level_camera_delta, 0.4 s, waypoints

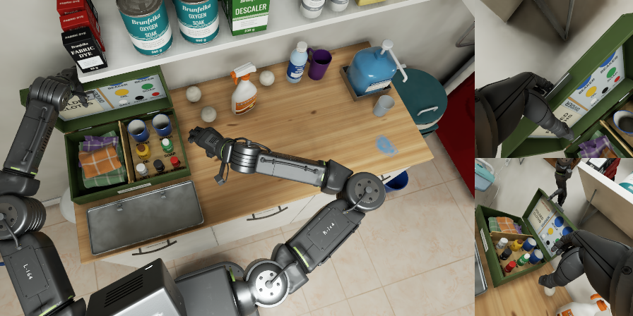R -101 887 383, -27 94 22, -74 -35 58, 53, tips 13 7 105, 18 72 105, 3 72 105, -10 73 102, -23 72 93. L -448 831 548, -3 99 14, 15 14 -98, 81, tips 12 10 103, 17 -88 104, 4 -90 105, -11 -90 102, -23 -87 86. Base. Camera 2077, 1 93 37, 100 -1 0

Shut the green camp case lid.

R500500500500500500501t500500500i500500500m500499500r500500500l499503499 L499499503500500499488t500487501i500504501m500507500r500507500l500507504 B500500500
